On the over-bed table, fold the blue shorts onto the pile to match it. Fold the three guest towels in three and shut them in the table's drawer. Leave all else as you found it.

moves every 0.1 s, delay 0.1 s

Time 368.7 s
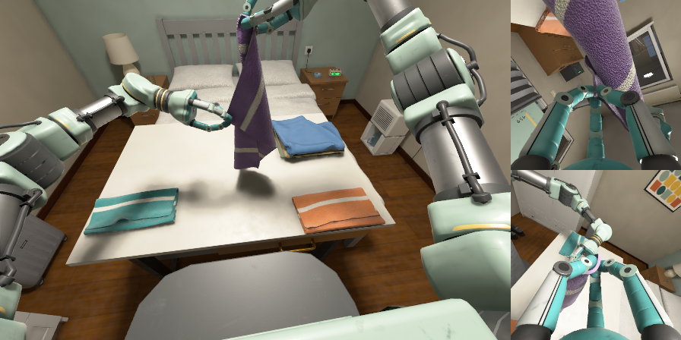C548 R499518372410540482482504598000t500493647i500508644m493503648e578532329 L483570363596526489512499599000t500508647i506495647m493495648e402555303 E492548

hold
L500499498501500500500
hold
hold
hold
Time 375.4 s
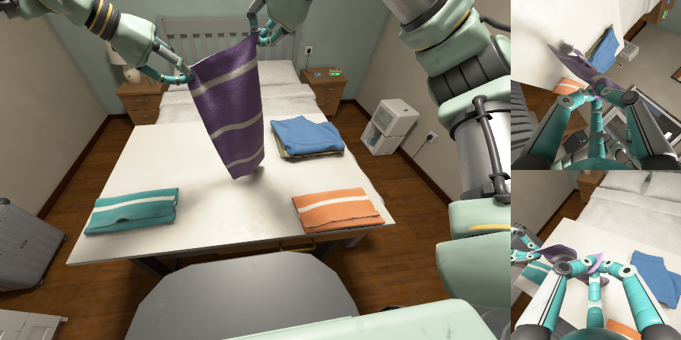C548 R505525383453562563586548517000t500493647i498507643m492502648e589527325 L459543371555573540487461591000t500508647i500493645m492497648e391514287 E492548

R500503505492519499500 L490483507507494512500
R500504505492519500500 L490484508507493512500
R500503505492518500500 L490484508507493512500
R500504505492518500500 L490484509507493511500
R500503506492518499500i477478475 L490484509507493512500
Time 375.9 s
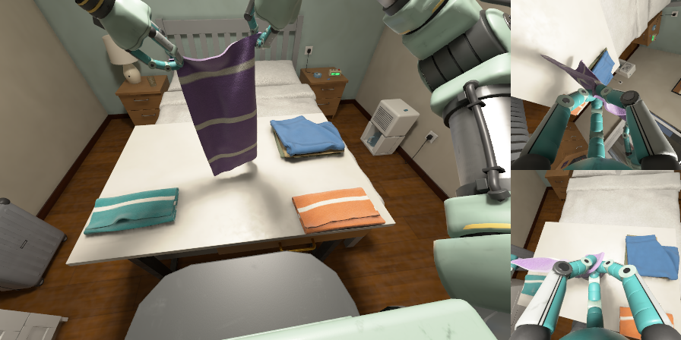C548 R505528386471570565587548487000t500493647i498507643m491501648e581520325 L453537375537577552486450585000t500508647i500493645m492497648e395505285 E492548

R500504506492518499500 L490485510507493512500
R499503506492518499500 L491485509507493512500
R500503505493515500500 L492487508506494510500
R500502503495512500500 L494490506504496507500
L497494503502497504500
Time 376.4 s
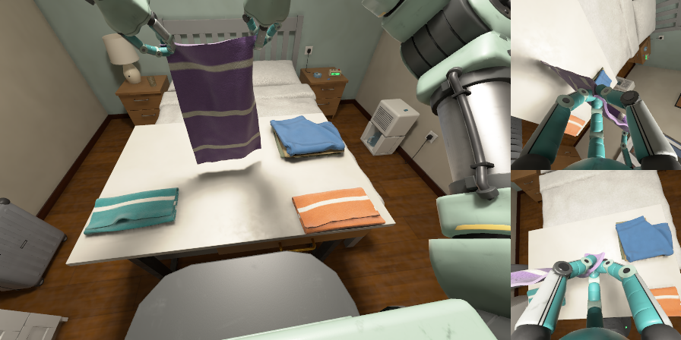C548 R505530389488578562580544460000t500493647i497507643m491501648e571514325 L449531380519576562488440579000t500509647i500493645m492497647e401498284 E492548

L499497501501499502500i472523470
hold
R500498499
L501498498
hold
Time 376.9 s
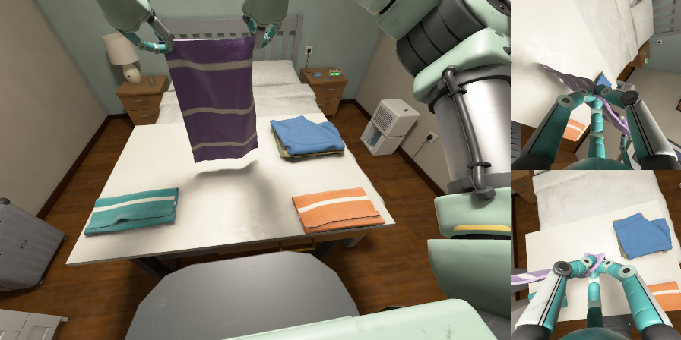C548 R505531390491579561579543456000t500493647i497507643m491501648e569513325 L448530381516576563488438578000t500509647i500493645m492497647e402497284 E492548

hold
hold
hold
hold
R502499499 L501499499
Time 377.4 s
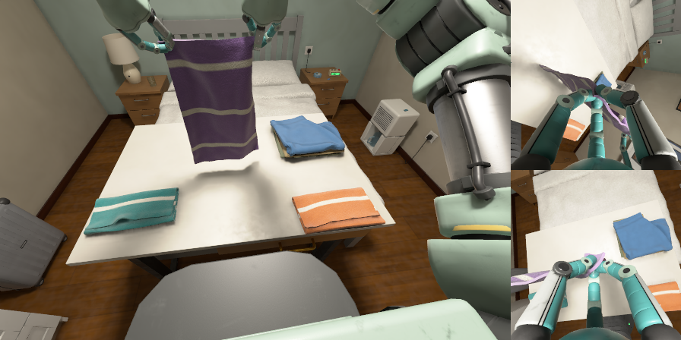C548 R505531390491579561579543456000t500493647i497507643m491501648e568513325 L448530381516576563488438578000t500509647i500493645m492497647e402497284 E492548

hold
hold
R501499499
hold
hold
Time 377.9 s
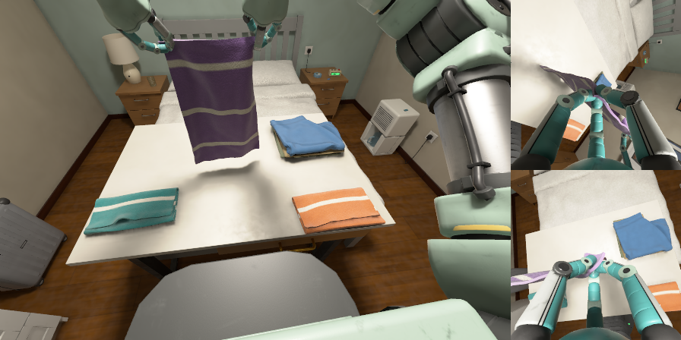C548 R506531390491579561579543456000t500493647i497507643m491501648e569513325 L448530381516576563488438578000t500509647i500493645m492497647e402497284 E492548

hold
hold
hold
hold
hold
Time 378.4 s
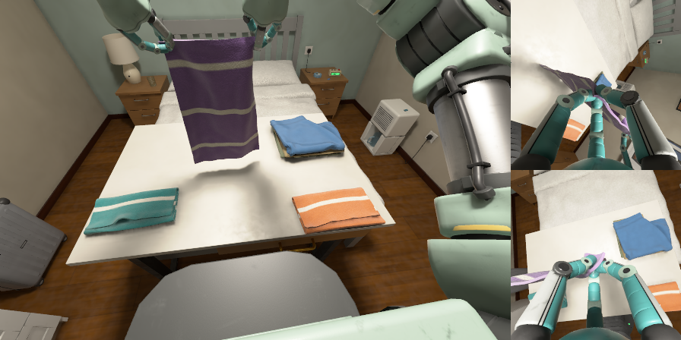C548 R506531390491579561579543456000t500493647i497507643m491501648e569513325 L448530381516576563488438578000t500509647i500493645m492497647e402497284 E492548

hold
hold
hold
hold
hold
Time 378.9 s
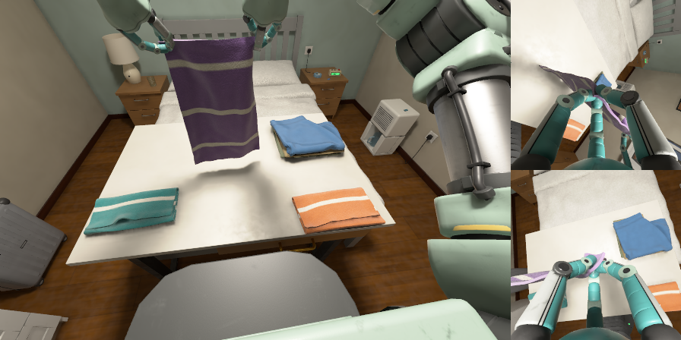C548 R506531390491579561579543456000t500493647i497507643m491501648e569513325 L448530381516576563488438578000t500509647i500493645m492497647e402497284 E492548

hold
hold
hold
R501506498499500500500 L501506498
R502514498 L501514498499500500500
R503525496498501500500 L500526496498500499500
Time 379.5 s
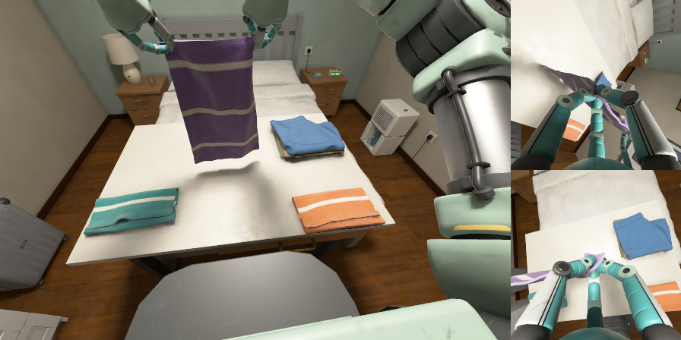C548 R505532390491579561579543456000t500493647i497507643m491501648e569513325 L448531381516576563488438578000t500509647i500493645m492497647e402497284 E492548

R503531493497501500500e508515504 L500532493497500499500e493512504
R504534485495501500500 L501535485496500499500e490510501
R504533477494500500500 L504533477495500499500
R504530471493500500500 L505530471494500499500
R505527469493500500500 L505527469493500500500
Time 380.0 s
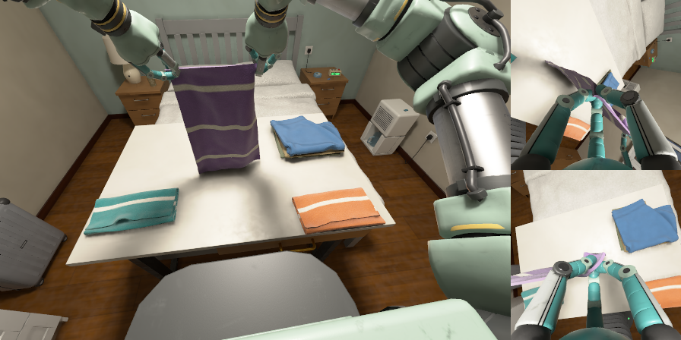C548 R507546384492582556578540453000t500493647i497507643m491501648e573519326 L449546376517579558487443581000t500509647i500493645m492497647e398501283 E492548

R505525467492500500500 L505525468493500500500
R506523467492499500500 L505524467493500500500
R506522465492499501500 L505523465493500500500
R506521463492499501500 L505521463492499500500
R506520461492500501500 L506520461492499500500
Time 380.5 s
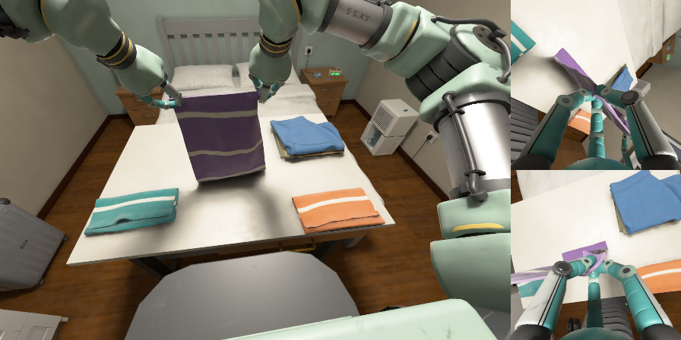C548 R509558370491588547579535449000t500493647i497507643m491501648e580524327 L451558362517585550487452587000t500508647i500493645m491497648e393503280 E492548

R507519460492500500500 L506519460492500500500
R507519460492499500500 L506519460492500500500
R506519461492499500500 L506519460492500500500e495501494
R506519461492499501500 L506519461492499500500e496501495
R506520462492499501500 L506519462492500500500e496502496
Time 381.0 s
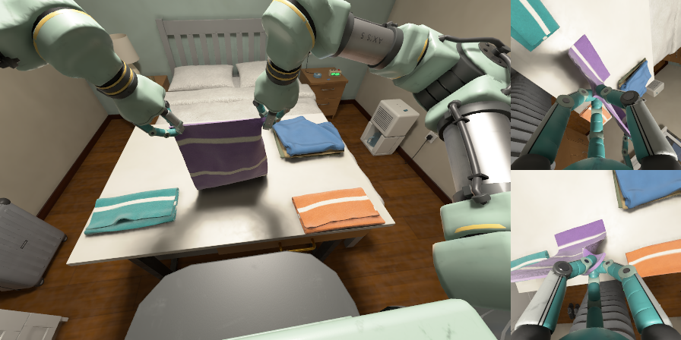C548 R512567353490593536579530447000t500493647i497507643m491501648e585528327 L453567345517590540486462592000t500508647i500493645m491497648e389503277 E492548

R507520463492500500500 L506520463492500500500e495504499
R506521465492500500500 L505521464492500500500e496505500
R506522466492500500500 L505523466493499500500
R505524468492499501500 L504524469493499500500
R505525471492499501500e504525501 L504525472493500499500
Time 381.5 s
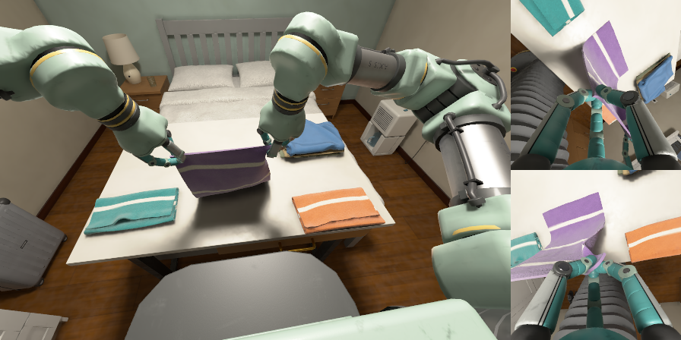C548 R514576338489596526579524444000t500493647i497507643m491501648e588535327 L455577329517594530485472595000t500508647i500493646m491497648e387504275 E492548

R505527475492499501500e505530501 L504527474492500499500
R505530477492499501500 L503530476492500499500
R504532479492500501500 L503532478493500499500
R503534480493500501500 L503534480493500499500
R503536481493500501500 L503536482493500499500
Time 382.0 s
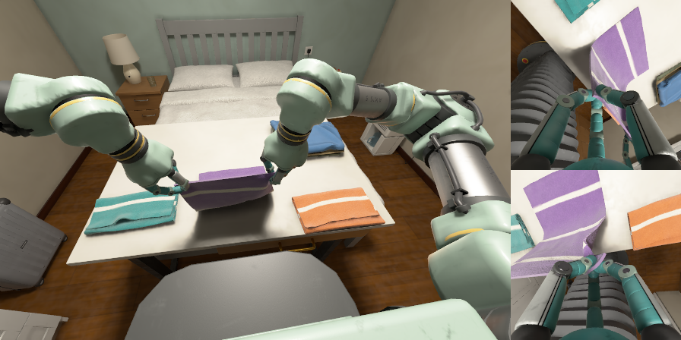C548 R516590327487598514579519442000t500493647i497507643m491501648e590548327 L457590318518596519485483597000t500508647i500493646m491497648e386510278 E492548

R503538482493499501500 L502538483493500499500
R504538484493500501500 L502538484493500499500e503522515
R503533488494500501500 L502533487495500499500
R503525491495500501500 L501525490496500500500
R501514494 L501514494
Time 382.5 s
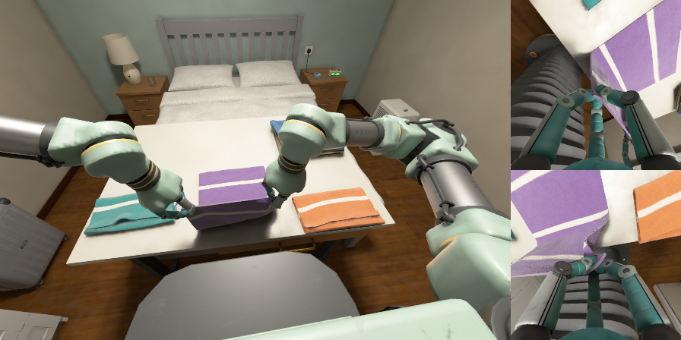C548 R517606320486599504579514441000t500493647i497507643m491501648e593561325 L458606312520598510485493599000t500508647i500493646m491497648e386519284 E492548

hold
R500500498
L500499499
hold
L500499499
hold
L499499499
hold
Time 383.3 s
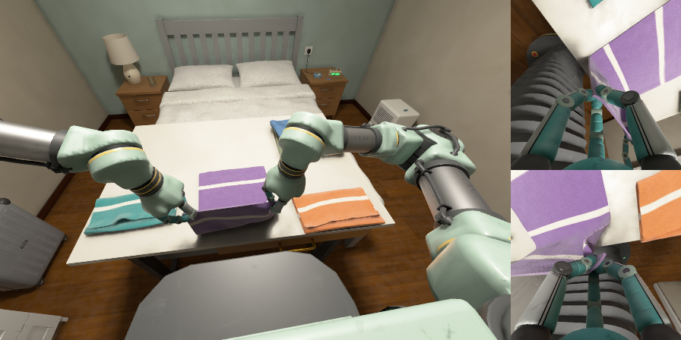C548 R517609319486599503579513441000t500493647i497507643m491501648e594564324 L458609311520598509485494599000t500508647i500493646m491497648e386521286 E492548

hold
hold
R501505501498500499500 L500504501498500499500
R502511503495500498500 L501510502495500499500
R503520507491500497500 L501519506491500498500
R502525511489499496500 L500525509488501498500
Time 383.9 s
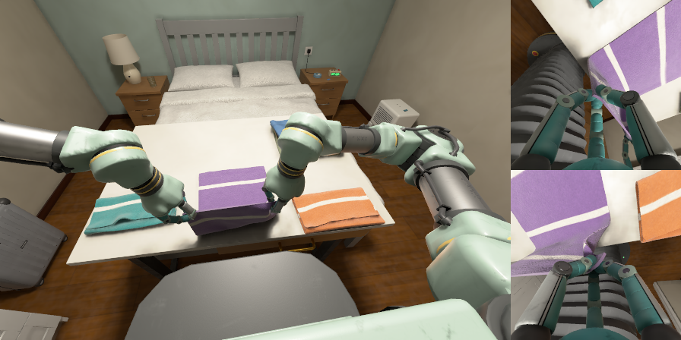C548 R517610320487599501580511440000t500493647i497507643m491501648e594565324 L458610312520598506485497599000t500508647i500493646m491497648e386522286 E492548

R502528515488498496500 L500527513488501498500
R501527517489498495500 L499527515488501498500
R500526519490497495500 L498525519489500499500
R499524521491497495500 L497524521489500499500
R498523524491496495500 L497522524490500499500
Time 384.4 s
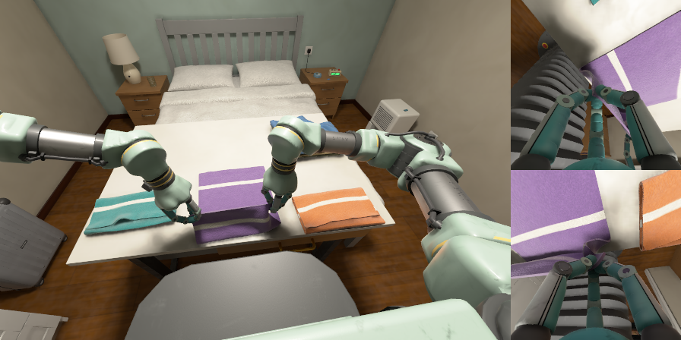C548 R518622326494598484581496442000t500493647i497507643m491501648e591569324 L457622317523597489486515598000t500508647i500493646m491497648e390532293 E492548

R498522525491496495500 L496522525490500499500
R498521526491496496500 L496522526491500499500
R498520526492497497500 L497521526491499499500
R498519526492497497500 L497520526492500499500
R498518526493497497500 L497519525493500499500
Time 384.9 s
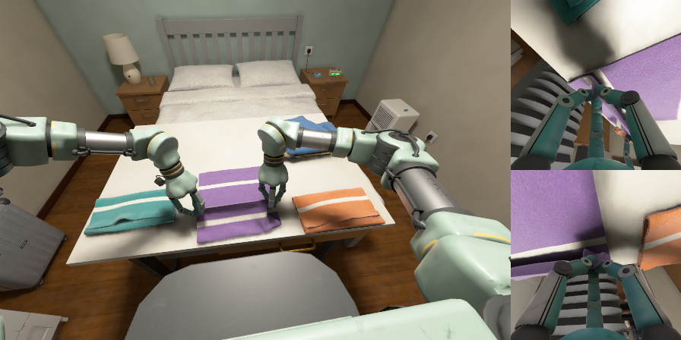C548 R517632337502595470584482448000t500493647i497507643m491500648e581570327 L456632328525593474486530594000t500508647i500493646m491497648e397542300 E492548

R499515522494498498500 L497516522494500499500
R499511517496498499500 L498511516496500499500
R500506509498499499500 L499505509
L500501503499500500500
hold
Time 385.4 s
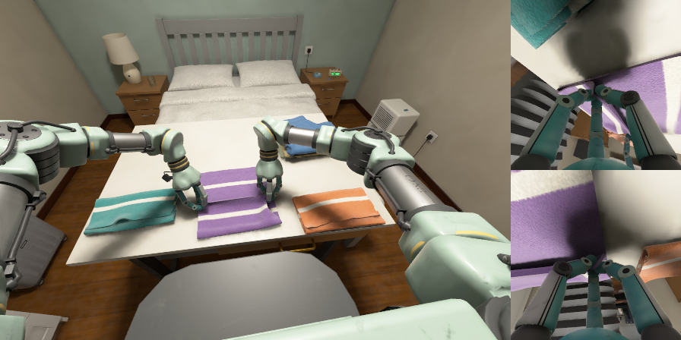C548 R516639346506592461585475453000t500493647i497507643m491500648e570570329 L455639336527590465487539591000t500508647i500493646m491497648e405550305 E492548

hold
hold
R500496499500499497500
R500494499500497493500
R499491500500494488500
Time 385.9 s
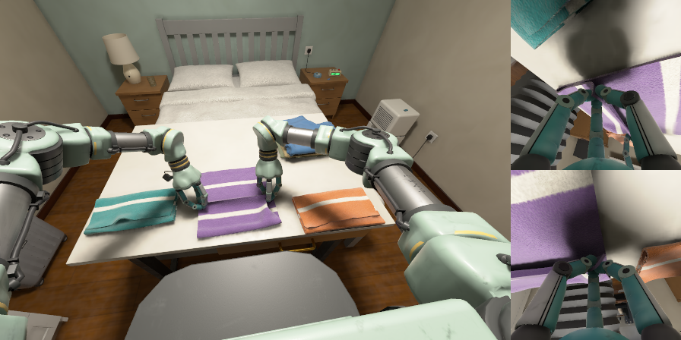C548 R516639346507592461584474453000t500493647i497507643m491500648e569570329 L455639337526590465487539591000t500508647i500493646m491497648e406551306 E492548

R499490500500492484500 L499499498
R498490500500491481500
R499491500501491480500
R499494501501491480500
R500497502501491480500
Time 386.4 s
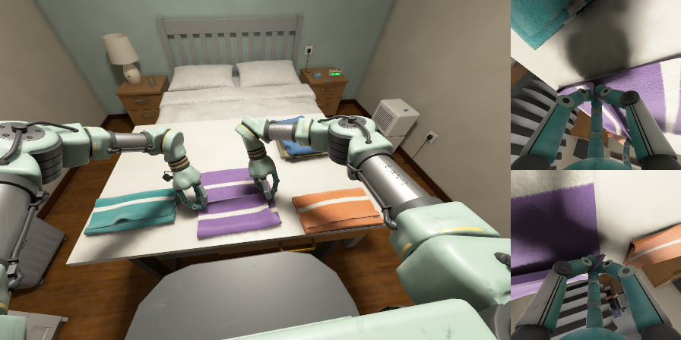C548 R516636346532588464581455462000t500493647i496507642m491500648e555563332 L455639337526590465487539591000t500508647i500493646m491497648e406551306 E492548

R499500503501491481500
R499502503501491481500
R499502503501493484500
R500502502500495487500
R501500501500497493500
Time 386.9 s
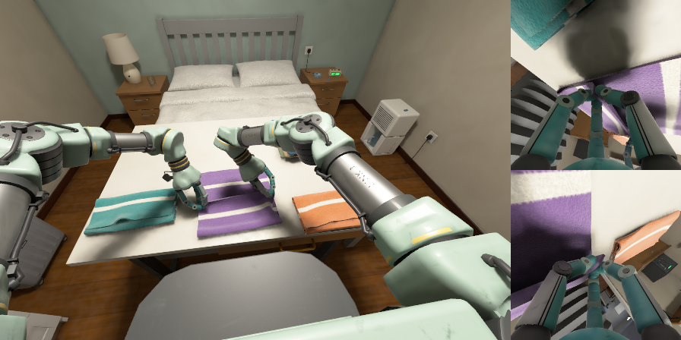C548 R516636348560575471569434471000t500493647i496507642m491500648e534561329 L455639337526590465487539591000t500508647i500493646m491497648e406551305 E492548

R502500499500498497500
R502499499
hold
hold
hold
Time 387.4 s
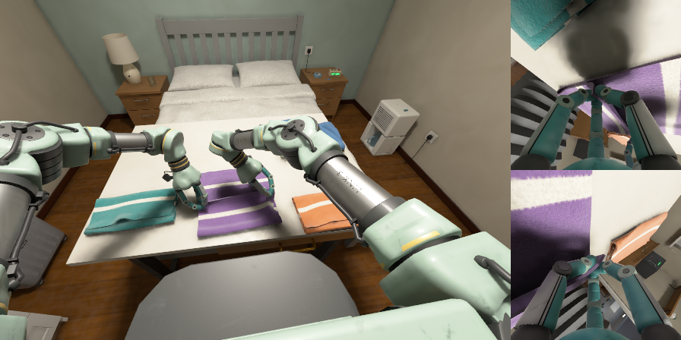C548 R516636349565571473566429473000t500493647i496507642m491500648e529562327 L455639337526590465487539591000t500508647i500493645m491497648e406551306 E492548

R502501497
R502503496
R502505496
R502506496
R502506496
R502506495
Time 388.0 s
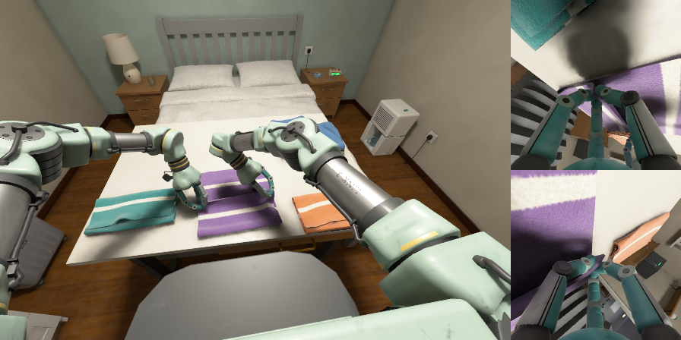C548 R516638349565571473566429473000t500493647i496507642m491500648e529563327 L455639337527590465487539591000t500508647i500493645m491497648e406551306 E492548

hold
hold
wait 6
R502498499t500526482i480484480m535484470 L501498499t500474482i475519474m533517471
Rt500512491i494492492m520493485 L501498500t500491492i491509489m516508486
R502497500t500494498i512503502m500504496 L501497500t500510499i512497499m495496497
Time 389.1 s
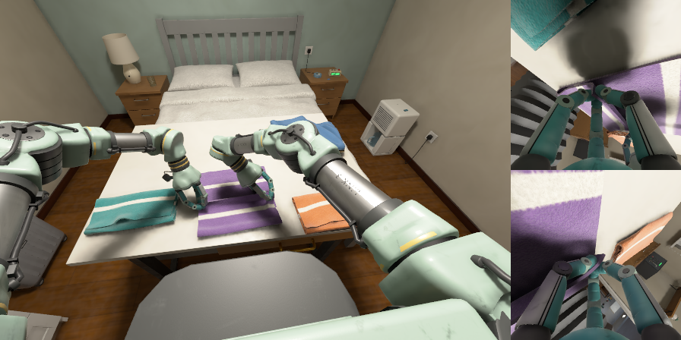C548 R516640348565571473566429473000t500493647i496507642m491500648e529565327 L455639337527590465487539591001t500508647i500492645m491497648e406551306 E492548

R502497500t500488499i519507504m492509498 L501497500t500517500i520493501m488491499
R502497500t500487500i521507505m492509499 L501497500t500518501i523492503m486490500
R501497500t500490501i518502504m492508501 L501497500t500511501i516496503m489493502
R501497500t500497501i507498502m497503501 L501497500t500503500i507500501m496497501
R501497500i501497500 L501497500t500499500
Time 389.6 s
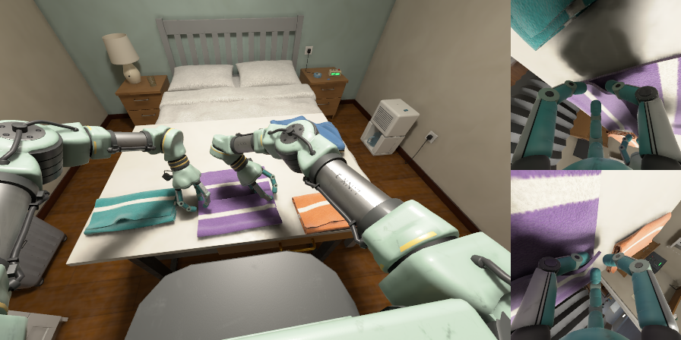C548 R516639348565571473565429473025t500479646i516513646m483509646e529564327 L455639337526590465487539591034t500526646i521486646m479488646e406551306 E492548

Rt500502500 L501498500i499501500
hold
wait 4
L502498498
hold
hold
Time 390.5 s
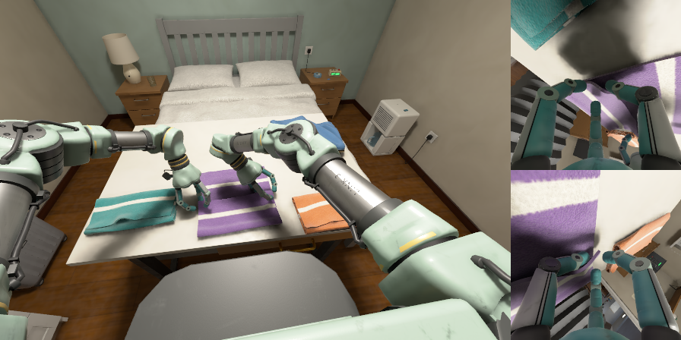C548 R516639349565571473566429473024t500480647i518510646m482510646e528564327 L455638338527590465487539591034t500525646i521488646m478487647e407550306 E492548

hold
R501497501 L500499502
R501497504 L500498505
R500496509 L499498510
R500496512 L498498514
R500495513 L497499516
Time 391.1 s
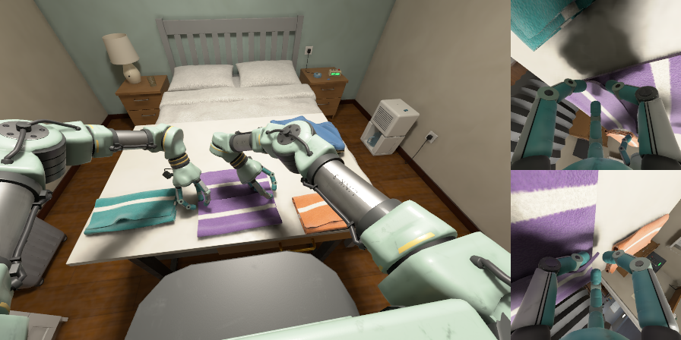C548 R516638351565571473565429473024t500480647i518510646m482510646e526564326 L455638339527590465487539591034t500525646i521488646m478487647e408551306 E492548

R500494513 L497499516
R500495510 L498498513
R500495507 L499498510
hold
R502497499
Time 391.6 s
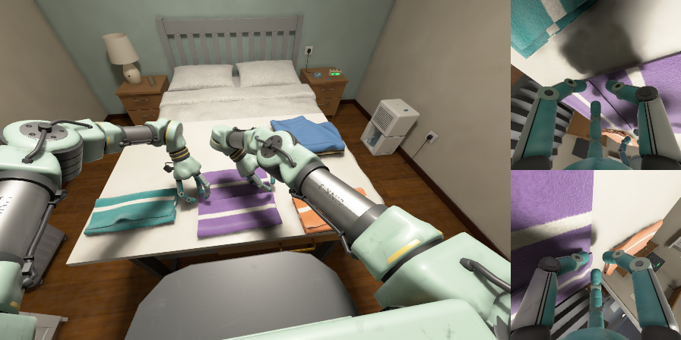C548 R515637357565571472565429473024t500480647i518510646m482510646e518568322 L453638346527590465487540591034t500525646i521488646m478487647e413553309 E492548

R503498497
hold
hold
hold
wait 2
R504495497501503501500t500491500i507504500m493504500 L500496500501499500500t500509500i508495500m493496500
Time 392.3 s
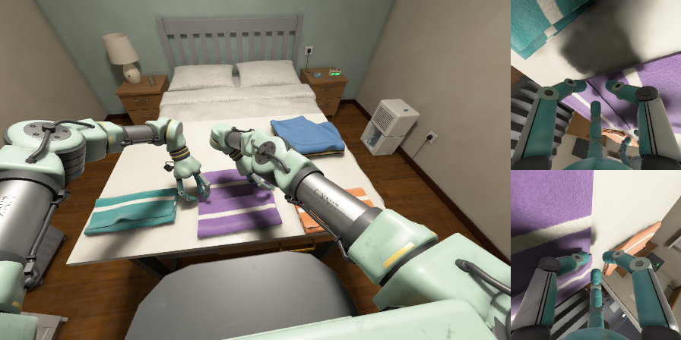C548 R515637358565571473565429473024t500480647i518510646m482510646e516570320 L453638347527590465487539591034t500525646i521488646m478487647e413553309 E492548

R504492498502506502500t500484500i514508500m487508500 L499493502502497500500t500511500i510494500m491495500
R504487500504511504500 L498490504502496501500
R504485501505514505500i508505500 L499488505503495501500
R504484502506517506500m496502500 L499487506503494501500m498499500
R504485502506518506500 L499486507503493500500
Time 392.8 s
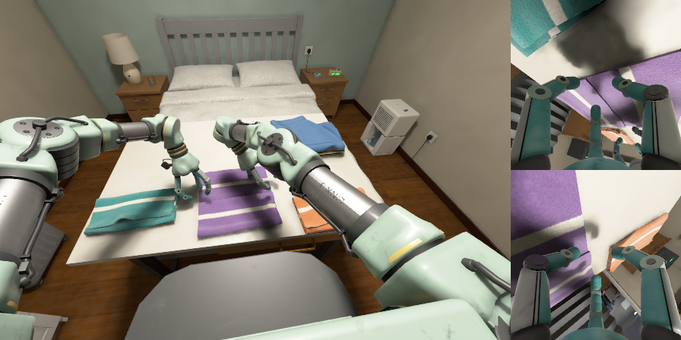C548 R515633359558575468564434461054t500465647i531517646m470518647e519566322 L452635349528591469482537591055t500536646i531482647m470482647e412551308 E492548

R504485503506518506500 L498486507503493500500
R503486503506518506500 L498487507503494500500
R503487503506517506500 L499489506503494501500
R502488502506517506500 L499490506503494501500
R502490502506517506500 L500491506504494501500
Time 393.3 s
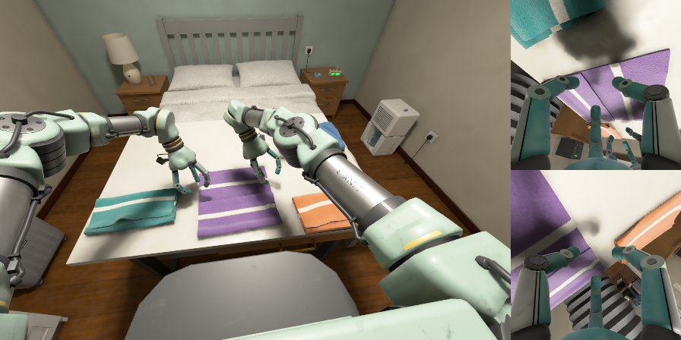C548 R514628362541583462556444439056t500464647i531518646m469518647e527560327 L451630353530592476473533591056t500536646i531482647m469482647e409548307 E492548

R502492503506518506500 L499492507504494501500
R501493503506518506500 L500494507504494501500
R501495504506518506500 L500495506503493500500
R500496504506517506500e522504503 L500497506503494500500
R499498503506517506500 L500498506503494500500
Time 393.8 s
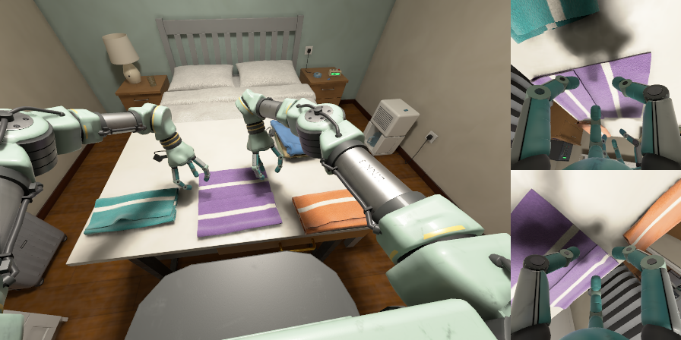C548 R513625365523589461542454422056t500464647i531518646m469518647e539557330 L451628357531594484464528589056t500536646i531482647m469482647e407545306 E492548

R499499503506517506500 L500498507503495501500
R499499504506517506500 L500498506502495501500
R498499505506517506500 L501498506503495501500
R498500505506517506500 L501499506503494500500
R497500505506518506500 L501500506503495500500
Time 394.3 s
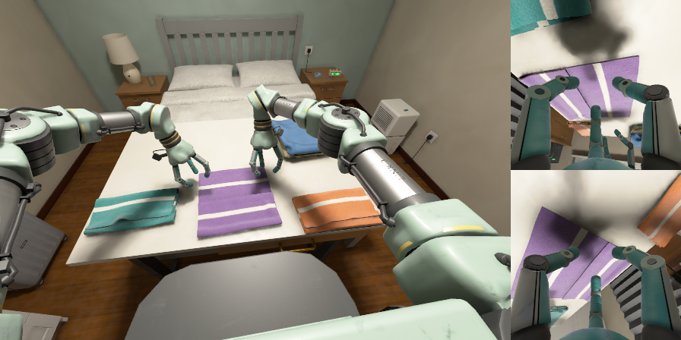C548 R512626367505594465523465409056t500464647i531518646m469518647e550558332 L450628360531595490457524587056t500536646i531482647m469482647e406545305 E492548

R497501505506518507500 L501500507502495500500e507501503
R496502506506518507500 L501501507502495501500e507502503
R497503506506517506500 L502501507503495501500e507502504
R496503507506517506500 L502501506503495501500
R496504506506517506500 L503502506503495500500
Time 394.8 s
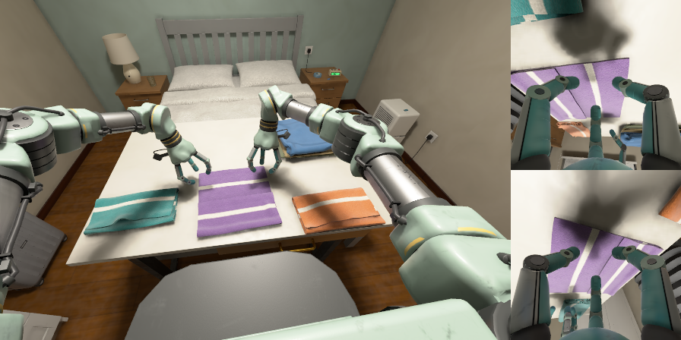C548 R509627371488596474501474403056t500464647i531518646m469518647e561563332 L450629364531595496450520584056t500536646i531482647m469482647e406545306 E492548

R495505507506517506500 L502502506503494500500
R495506506506518506500 L503503506503494500500
R494507507506517506500 L503504506503495501500
R494507507506517506500 L503505506502495501500
R494507506505514505500 L502505505502496500500
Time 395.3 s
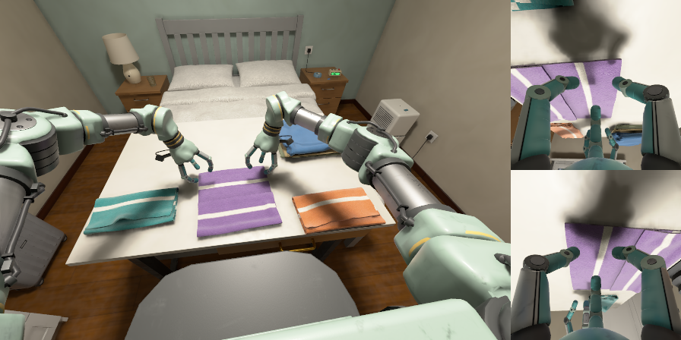C548 R507630375475596488477482404056t500464647i531518646m469518647e568569330 L452630368531595502443517580056t500536646i531482647m469482647e407546306 E492548

R496505504504511504500 L502504503502497500500
R498503502502507503500 L501502501
hold
hold
hold
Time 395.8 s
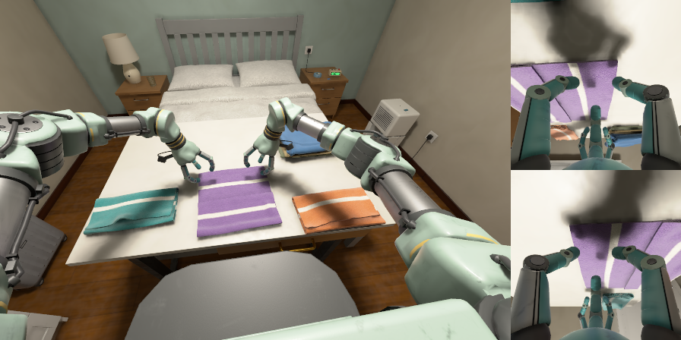C548 R505632377469595495465484408056t500464647i531518646m469518647e571574328 L452632369530595505440515579056t500536646i531482647m469482647e408547307 E492548

hold
hold
R499499498
L499498498
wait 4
R500501500 L502501498
R501505500501500499500 L504505498500499500500
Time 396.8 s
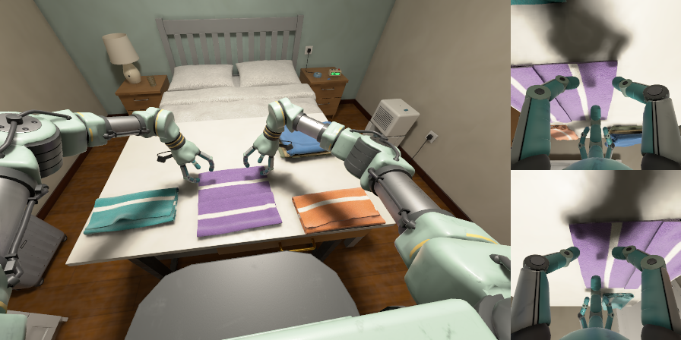C548 R505632377469595495466484407056t500464647i531518646m469518647e571574328 L452632369530595505440515579056t500536646i531482647m469482647e408547306 E492548

R502510501 L507510498
R503513502 L507513498
R503516502500499500500 L505516498499500500500
R502516500 L503516498
R501514498 L502514498
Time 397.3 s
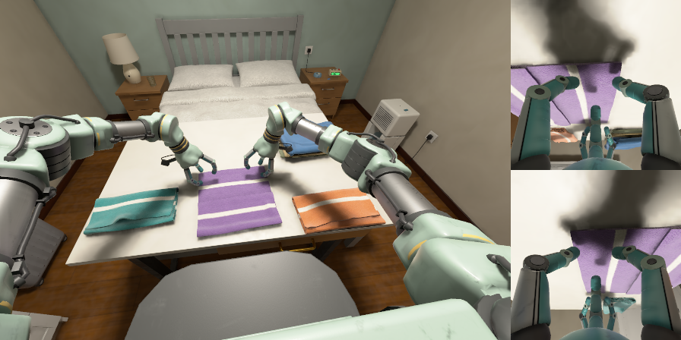C548 R505637379470595496466485407056t500464647i531518646m469518647e570576328 L454637369530595505440515578056t500536646i531482647m469482647e409550307 E492548

R500510498 L501510498
L500505498
R501502498
hold
R500501499
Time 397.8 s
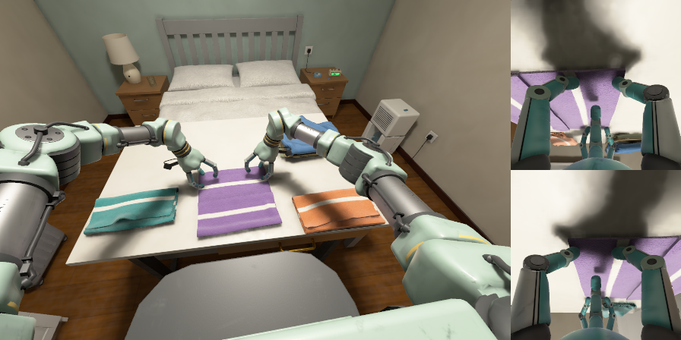C548 R505641379470595496466485407055t500464646i530518646m469518647e569578327 L454641369530595504440516578055t500536646i531482646m469482647e411554308 E492548

R500501499i501500501
Li500501501
Rt500503501i498498501m504498500 Lt500497501i497502501m504502500
R501501497t500504500i496497500 L500501497t500496500i496503500m504503500
R502501496t500505500m504497500 L499502496t500495500i496503500m504503500
R502502495t500505500i496497500m504497500 L499502495t500495500i496503500m504503500
